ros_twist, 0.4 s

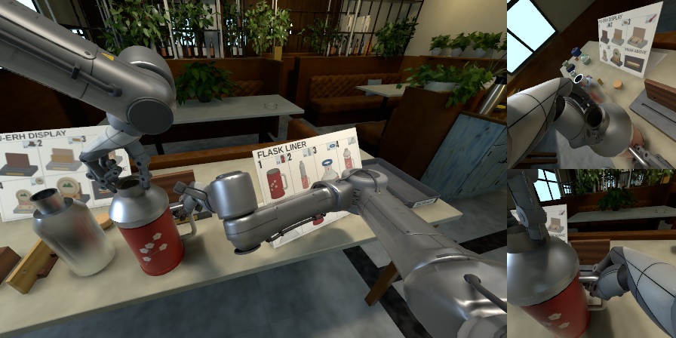R 535 76 142, 7 64 -77, 100 -10 0, 0, tips 19 53 132, 26 58 137, 6 44 130, -11 46 60. L 525 153 268, 0 -2 -100, -22 -97 2, 47, tips 13 -18 134, 26 -82 135, 7 -81 135, -11 -47 60. Base. Camera 142 -23 520, 81 -21 -55, -25 -97 0

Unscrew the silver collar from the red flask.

right_twist: {linear: {x: 0.000, y: 0.000, z: 0.000}, angular: {x: 0.00, y: 0.00, z: 0.00}}
right_gripper: {position: 0.000}
right_thumb: {thumb_x: 0.000, thumb_y: 0.000, thumb_z: 0.000}
right_index: {index_x: 0.000, index_y: 0.000, index_z: 0.000}
right_middle: {middle_x: 0.000, middle_y: 0.000, middle_z: 0.000}
right_ring: {ring_x: 0.000, ring_y: 0.000, ring_z: 0.000}
left_twist: {linear: {x: 0.002, y: -0.002, z: 0.005}, angular: {x: 0.01, y: 0.00, z: 0.77}}
left_gripper: {position: 0.033}
left_thumb: {thumb_x: 0.000, thumb_y: 0.000, thumb_z: 0.000}
left_index: {index_x: 0.000, index_y: 0.000, index_z: 0.000}
left_middle: {middle_x: 0.000, middle_y: 0.000, middle_z: 0.000}
left_ring: {ring_x: 0.000, ring_y: 0.000, ring_z: 0.000}
cmd_vel: {linear: {x: 0.000, y: 0.000}, angular: {z: 0.000}}
